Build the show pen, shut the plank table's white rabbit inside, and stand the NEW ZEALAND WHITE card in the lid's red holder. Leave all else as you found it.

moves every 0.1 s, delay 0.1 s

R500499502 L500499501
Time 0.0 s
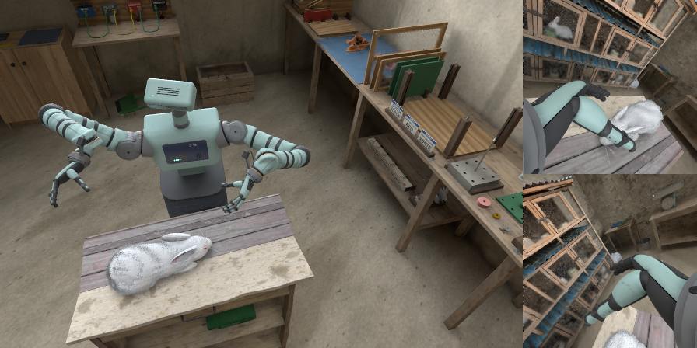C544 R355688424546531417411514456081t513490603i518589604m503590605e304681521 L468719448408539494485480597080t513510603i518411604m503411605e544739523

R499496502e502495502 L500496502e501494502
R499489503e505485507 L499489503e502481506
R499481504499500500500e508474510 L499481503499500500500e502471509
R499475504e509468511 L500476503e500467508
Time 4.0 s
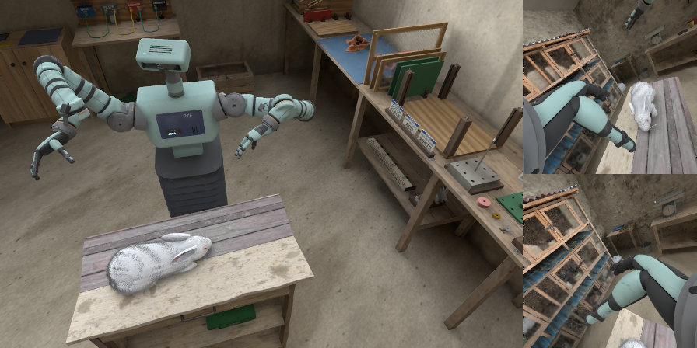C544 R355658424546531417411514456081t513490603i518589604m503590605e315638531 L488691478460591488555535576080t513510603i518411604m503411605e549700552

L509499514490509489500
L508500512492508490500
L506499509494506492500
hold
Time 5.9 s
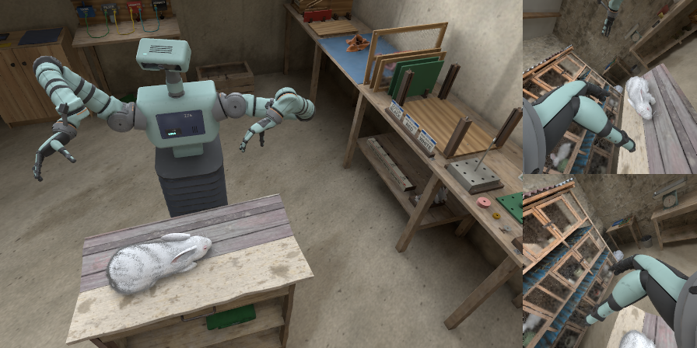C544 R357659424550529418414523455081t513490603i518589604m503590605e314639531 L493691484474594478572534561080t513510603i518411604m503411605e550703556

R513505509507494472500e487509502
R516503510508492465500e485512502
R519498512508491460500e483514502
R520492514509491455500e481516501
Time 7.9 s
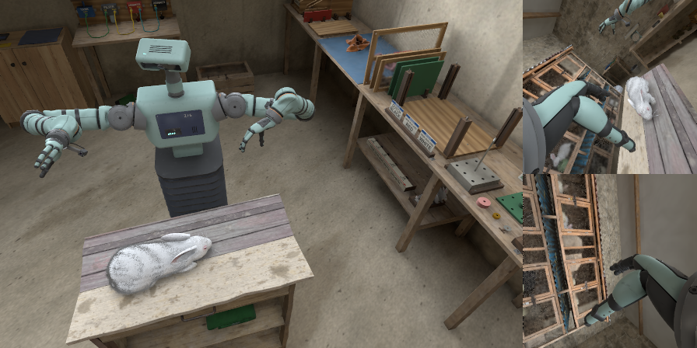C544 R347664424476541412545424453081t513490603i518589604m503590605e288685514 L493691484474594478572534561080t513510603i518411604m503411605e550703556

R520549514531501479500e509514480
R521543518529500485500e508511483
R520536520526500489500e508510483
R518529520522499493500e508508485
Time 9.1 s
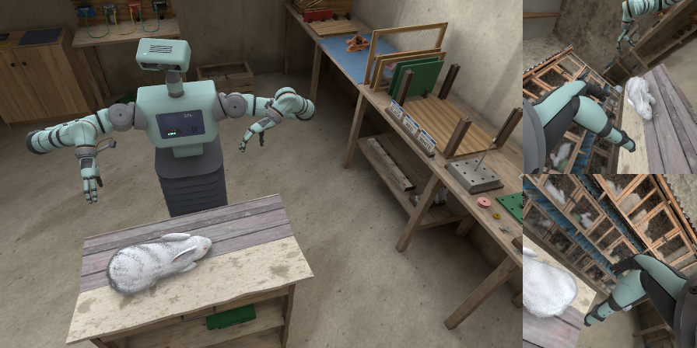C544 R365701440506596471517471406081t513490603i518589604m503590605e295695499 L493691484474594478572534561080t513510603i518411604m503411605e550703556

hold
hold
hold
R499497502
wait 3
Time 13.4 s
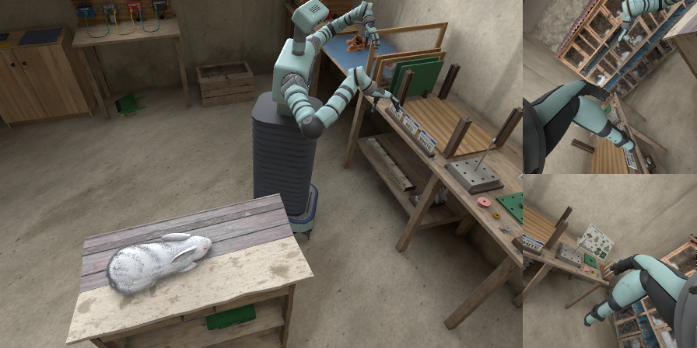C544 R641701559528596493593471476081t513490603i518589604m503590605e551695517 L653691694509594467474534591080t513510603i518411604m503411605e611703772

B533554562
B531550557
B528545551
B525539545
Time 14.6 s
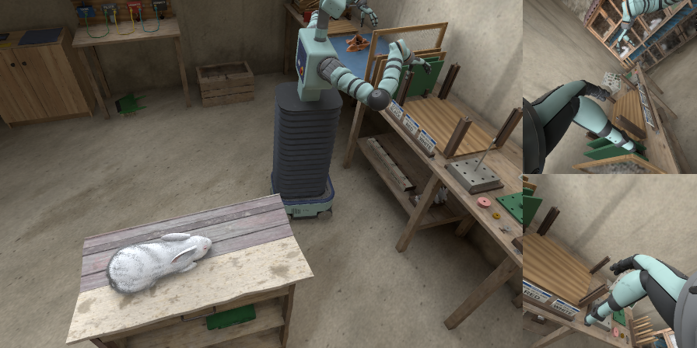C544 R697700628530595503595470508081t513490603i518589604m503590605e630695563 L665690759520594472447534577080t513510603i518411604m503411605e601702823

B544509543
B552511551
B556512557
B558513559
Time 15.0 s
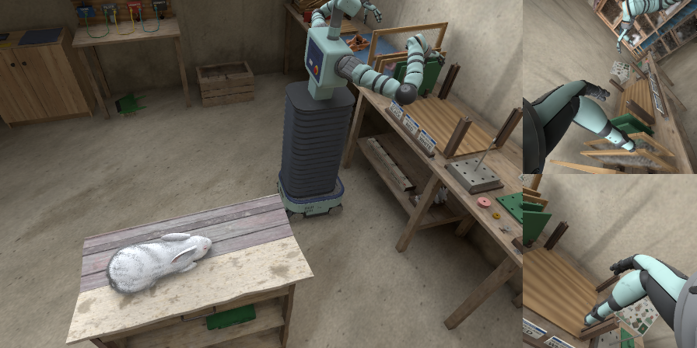C544 R726701651528596507593471521081t513490603i518589604m503590605e664696576 L676691777523594475436534569080t513510603i518411604m503411605e602703830

B557513557
B552511552
B545509546
B536507536
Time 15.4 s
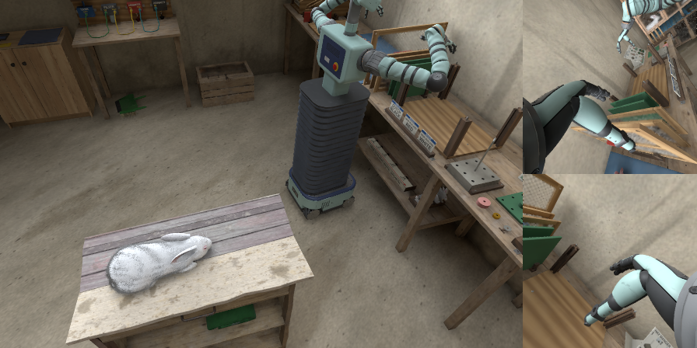C544 R754701684527596511589471536081t513490603i518589604m503590605e706695599 L683691800526594479425534557080t513510603i518411604m503411605e600703839

B524505524
B511502511
hold
hold
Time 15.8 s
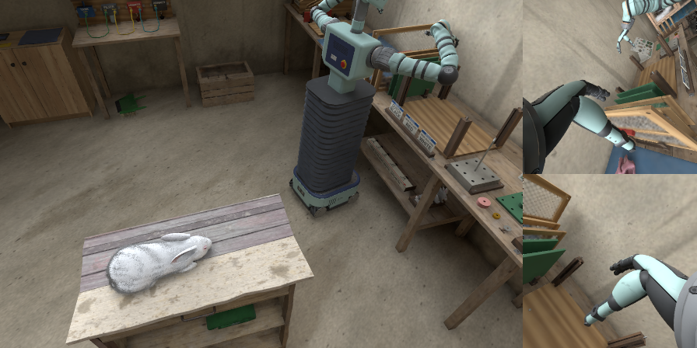C544 R762701698526596513586471542081t513490603i518589604m503590605e723695612 L685692809528594480422534552080t513510603i518411604m503411605e599703843

hold
hold
hold
hold
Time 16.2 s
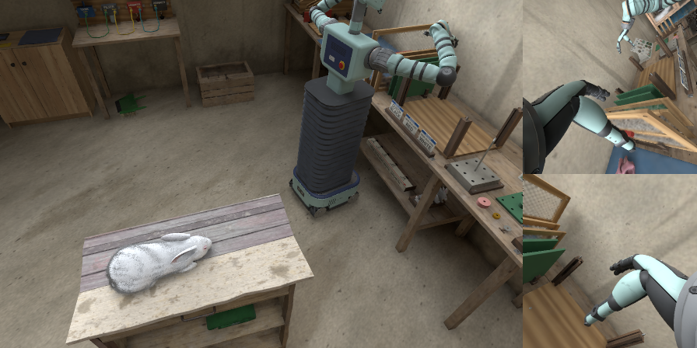C544 R761701696526596513586471542081t513490603i518589604m503590605e724695613 L684691807528594481422534553080t513510603i518411604m503411605e600703843

hold
hold
hold
R498503506499494500500t500501501i500499501m500498500
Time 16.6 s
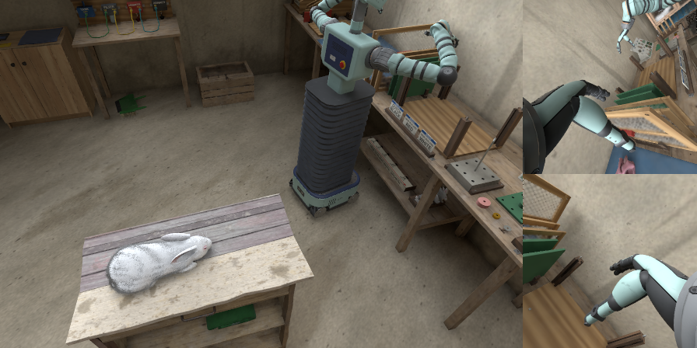C544 R761701697526596513586471542081t513490603i518589604m503590605e723695613 L684691808528594481422534553080t513510603i518411604m503411605e600703843

R500508515497488501500t500507501i500493501m500493500
R502511521496485502500t500511501i500488501m500488500
R501513523495484502500t500515501i500490500m500488500
R500513523495483502500t500513500i500494499m500488500
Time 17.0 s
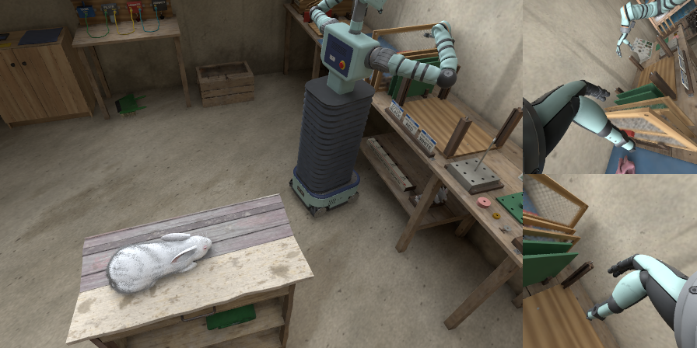C544 R762705704522597513578475558070t513498604i518579607m503581605e727700617 L684691808528594481422534553080t513510603i518411604m503411605e600703843

R499511522496483502500t500512500i500493499m500488500
R499511522496483502500t500512500i500490500m500488500
R499512522496483502500t500513500i500489500m500488500e510517523
R499513522496483502500t500511500i500488500m500489500e509517524
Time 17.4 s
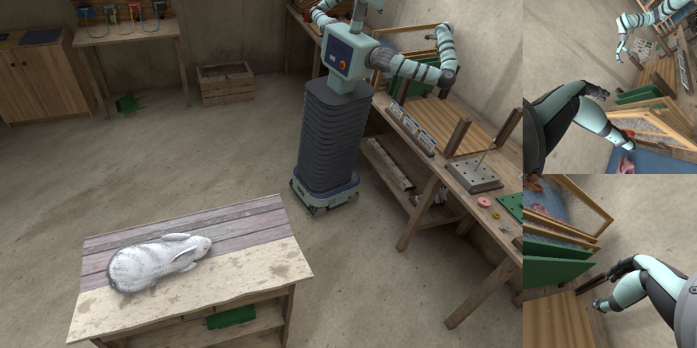C544 R762711714515598510560483578042t513513605i518569606m503566605e732706625 L684691808528594481422534553080t513510603i518411604m503411605e600703843

R500513523495483502500t500503500i500492500m500495500e509514525
R500512523495483501500t500503500i500494500m500496500
R500512523496483501500t500502499i500497499
R500512522496483502500t501510497i500493498m500496498
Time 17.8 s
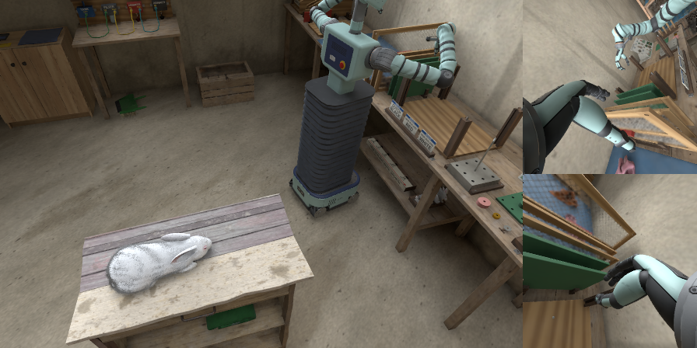C544 R762717724510599506538490592026t513520605i518559606m504558605e736712637 L684691808528594481422534553080t513510603i518411604m503411605e600703843

R500512522496483502500t500502500i500498500m500499500
R499512522496483502500t500506499i500495499m500498499
R499512522495483502500t499496501i500502501m500501501
R500513522495483502500
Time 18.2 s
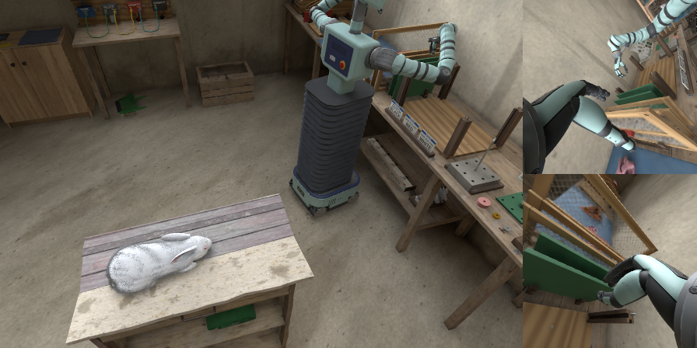C544 R762724735505600501512498599017t513526604i518554604m504556605e739715648 L684691808528594481422534553080t513510603i518411604m503411605e600703843

R500512523496483502500t500496501
R500512523496484501500
R499513521496484501500
R499515516497487501500
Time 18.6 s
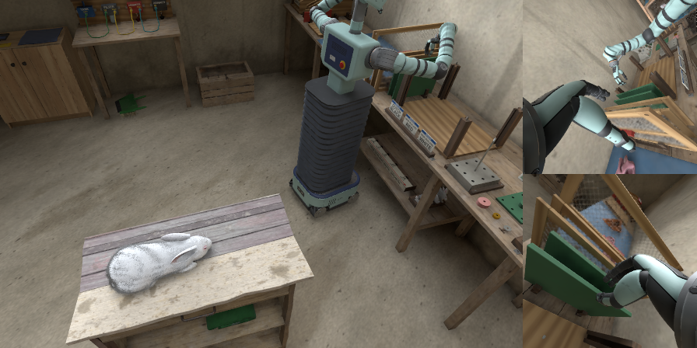C544 R763730745503600495487505599022t513522604i518556605m504557605e740715662 L684691808528594481422534553080t513510603i518411604m503411605e600703843

R499517510498491501500
R499511504
hold
hold
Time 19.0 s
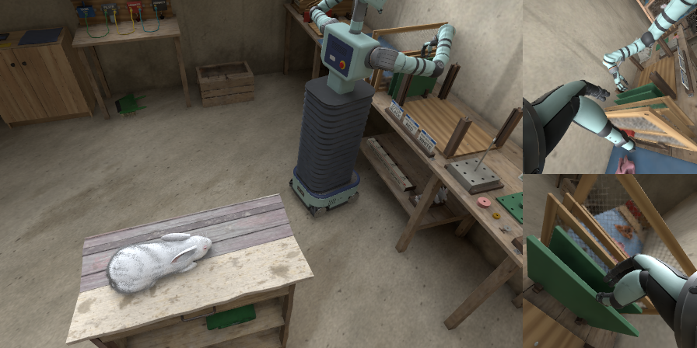C544 R763736750502600492475508597022t513522604i518556605m504557605e740716670 L684691808528594481422534553080t513510603i518411604m503411605e600703843

hold
hold
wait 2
R501498498
hold
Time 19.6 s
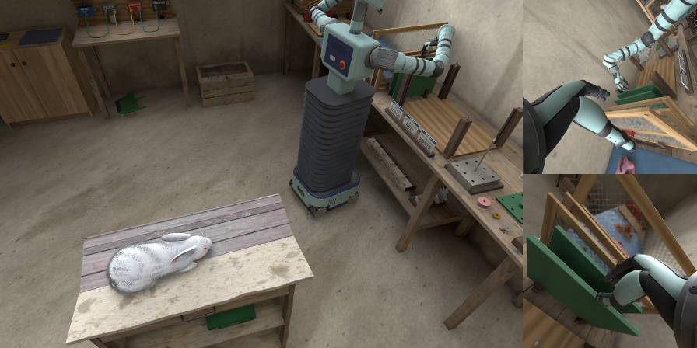C544 R763736750502600492475508597022t513522604i518556605m504557605e740716670 L684691808528594481422534553080t513510603i518411604m503411605e600703843

hold
hold
R500509500
R500520501
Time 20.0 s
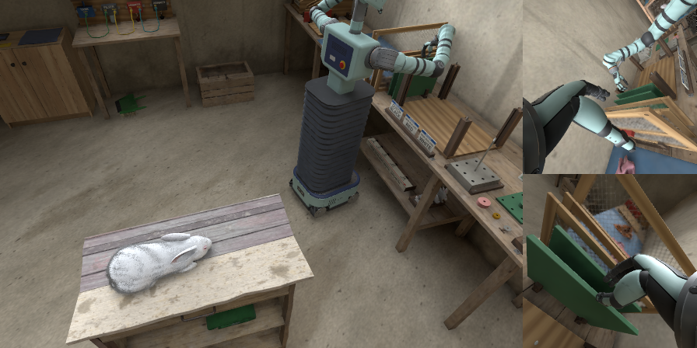C544 R763736749502600493476508597022t513522604i518556605m504557605e740716670 L684691808528594481422534553080t513510603i518411604m503411605e600703843

R500523500
R500522499e494516502
R500522496501500500500e494518499
R500521494502500500500
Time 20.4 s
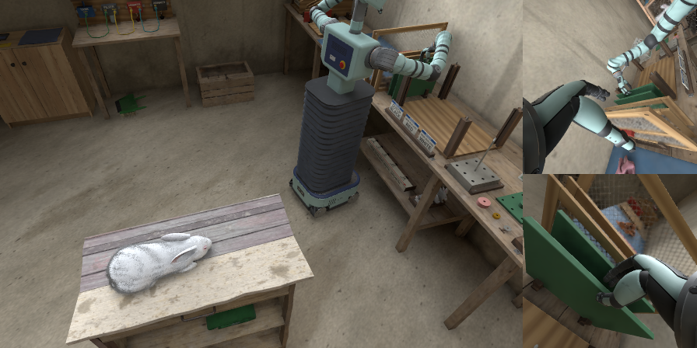C544 R764747750502600493475508597022t513522604i518556605m504557605e738722671 L684691808528594481422534553080t513510603i518411604m503411605e600703843

R501523493503500500500
R501525494
R500526495501500500500
R500525497
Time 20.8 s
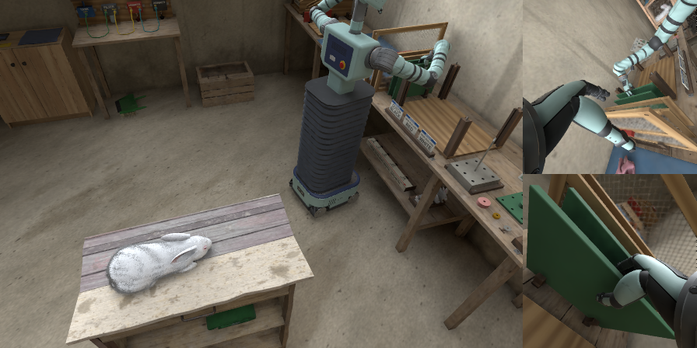C544 R764758748502600496475505597023t513522604i518557605m504557605e735730668 L684691808528594481422534553080t513510603i518411604m503411605e600703843

R500519498
R499511499
R499506499
hold
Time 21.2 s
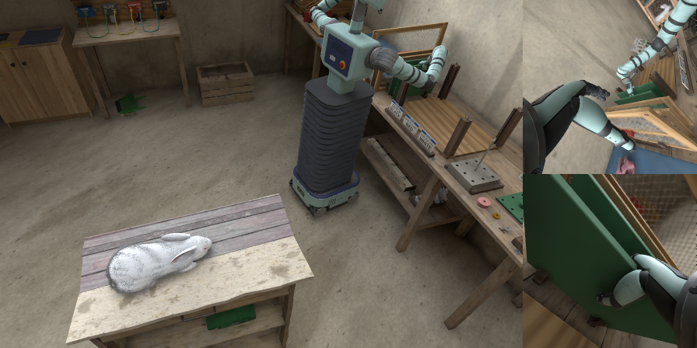C544 R764765748502600496475504597023t513522604i518557605m504557605e733734668 L684691808528594481422534553080t513510603i518411604m503411605e600703843

hold
hold
Rt500501500i500495500m500495500
hold
Ri500494500m500495500
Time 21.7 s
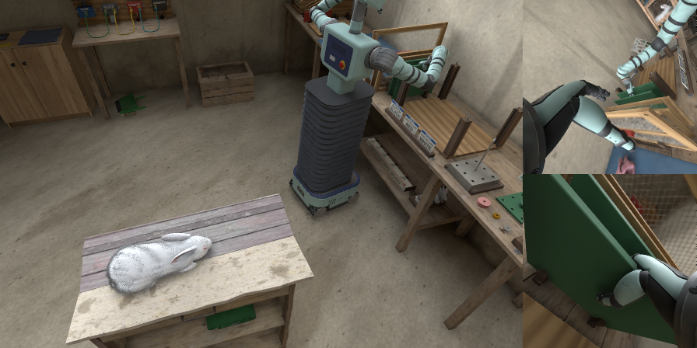C544 R764765748502600496475504597022t513522604i518556605m504556605e733734668 L684691808528594481422534553080t513510603i518411604m503411605e600703843

Ri500494500m500495500
Ri500494500m500495500
Rm500495500
Rt500506499i500495498m500498499
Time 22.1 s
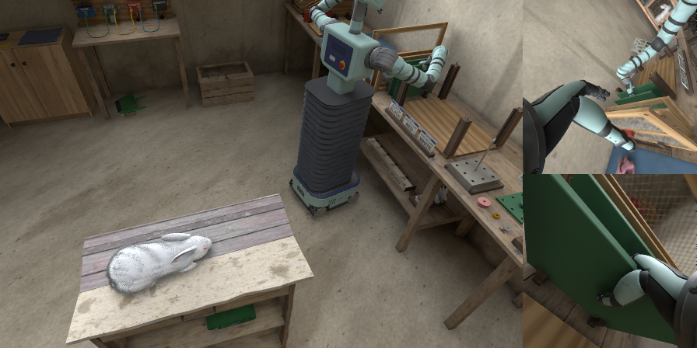C544 R764765748502600496475504597015t513522605i518550606m503550606e733734668 L684691808528594481422534553080t513510603i518411604m503411605e600703843

Rt502518495i499488495m500495497
Rt503528488i499481490m500491494
Rt503526488i499479489m501489494
R500492497t503526488i499478489m501488494
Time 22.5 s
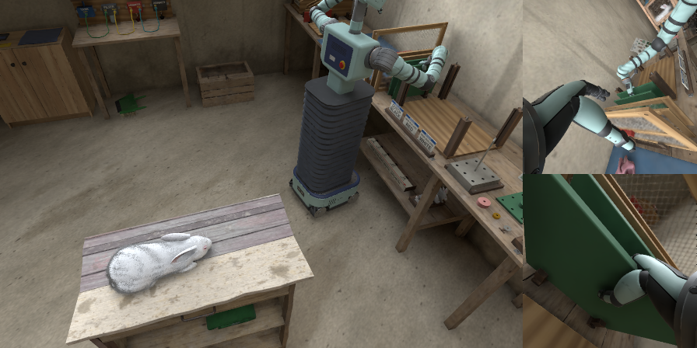C544 R764765748501600497475504597007t513528603i517548605m503548605e733734668 L684691808528594481422534553080t513510603i518411604m503411605e600703843

R500474498
R500455498
R499444498
R498441498
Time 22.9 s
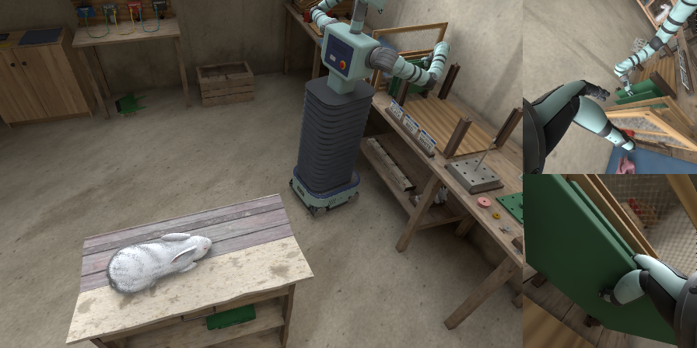C544 R764756748501600496475504597007t513528604i518547605m504548605e735730667 L685691809528594480422534553080t513510603i518411604m503411605e600703843

R498440498
R499439499
R499440500e507464510
R499442499
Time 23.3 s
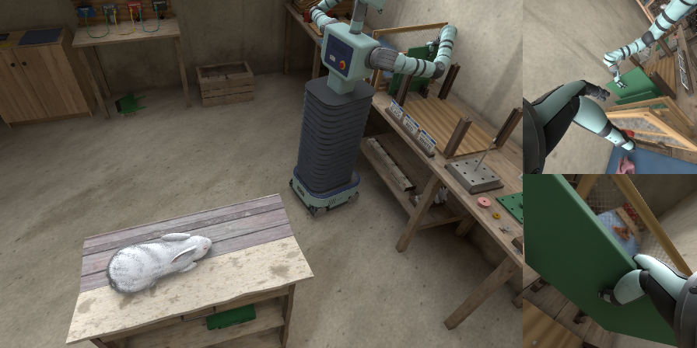C544 R764731748502600496475504597007t513528604i518546605m504547605e740715668 L684691808528594481422534553080t513510603i518411604m503411605e600703843

R499443499
R499443496501501500500m500491495
R500443492501504500500
R502453486501509499500
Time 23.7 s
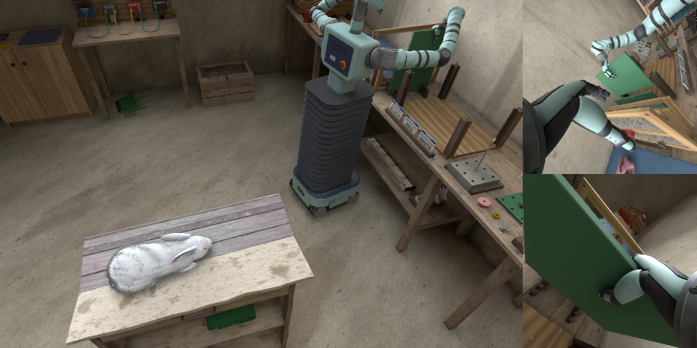C544 R764707748502600496476504597007t513528604i518546605m504547605e742698672 L684691808528594481422534553080t513510603i518411604m503411605e600703843

R505469478502514499500
R507483473503517499500
R508493471503518499500
R508497471503519498500
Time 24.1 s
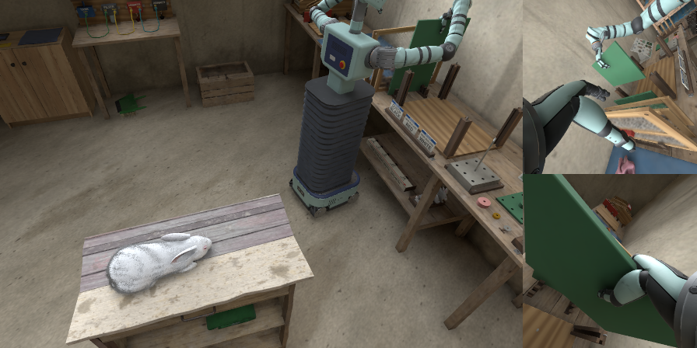C544 R766693740502600498495502600007t513528604i518546605m503547605e742690664 L684691808528594480422534553080t513510603i518411604m503411605e600703843

R507499472502519498500e498507471
R506498473502518499500
R506497473502518499500
R507497473502518499500
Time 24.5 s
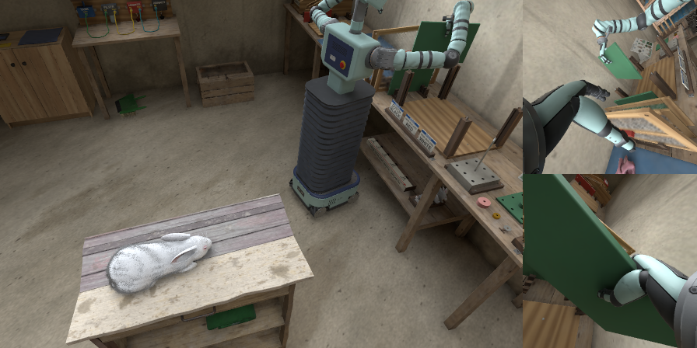C544 R770693728505600501524498597007t513528604i518546605m503547605e741692650 L685691808528594481422534553080t513510603i518411604m503411605e600703843

R507498473503518499500
R507498472503518498500t502527487
R507497472502519498500
R507497473502519499500
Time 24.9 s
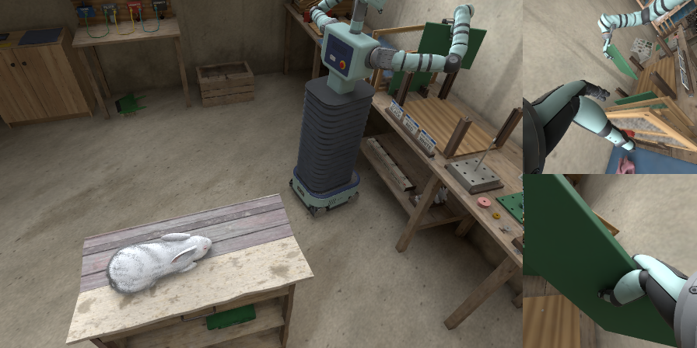C544 R774693716508600504550493586007t513528604i518546605m503547605e738692637 L684691808528594481422534553080t513510603i518411604m503411605e600703843

R506498473502518499500
R506498473502518498500
R506498474502518498500
R506497474502518499500
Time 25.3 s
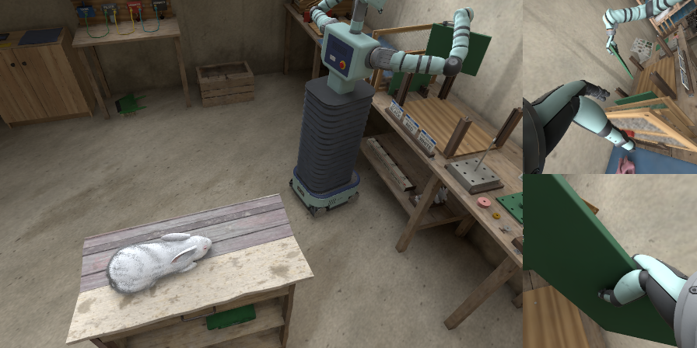C544 R777694704511599505572489568007t513528604i518546605m503547605e733690626 L684691808528594481422534553080t513510603i518411604m503411605e600703843

R507497473502519499500e491498485
R507497473502519498500e491497487
R506498474502518498500
R506497474502518498500
